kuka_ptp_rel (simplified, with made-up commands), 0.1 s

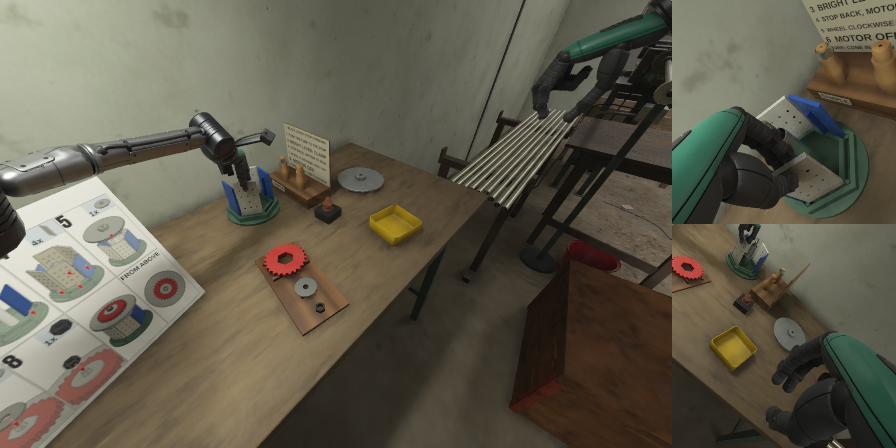R joints 118 51 -93 48 122 -89 -52, 577 -383 359, 1 2 -100, 58 81 2, 21, tips 14 29 124, 23 65 125, 7 65 125, -10 40 66, -21 39 59. L joints 99 33 -106 61 66 -51 57, 718 249 127, 8 1 -100, -96 -26 -8, 1, tips 14 -39 125, 23 -55 126, 6 -55 125, -10 -43 56, -22 -42 51. Torso joints 284. Base. Head 0 36. Camera 125 0 497, 76 0 -65, 0 -100 0

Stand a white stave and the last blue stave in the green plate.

R: GRIP(20.9)
L: PTP_REL {A1 -0.22, A2 -0.04, A3 -0.02, A4 -0.01, A5 -0.20, A6 0.15, A7 0.19}
L: GRIP(0.0)
